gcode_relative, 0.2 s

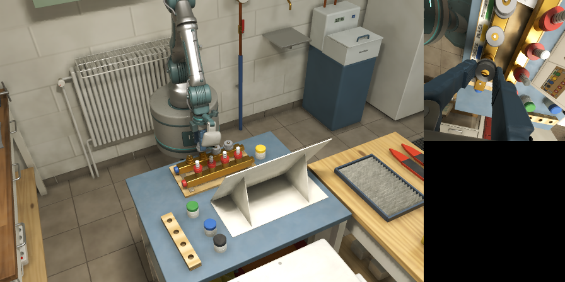R 418 -62 993, 0 -1 -100, 100 6 0, 35. Base. Camera 1544 -451 1973, -73 28 -63, 39 92 -5

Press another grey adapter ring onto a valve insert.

G91 G1 X-0.6 Y2.6 Z-3.8 A0.1 B0.1 C0.2 S25.5
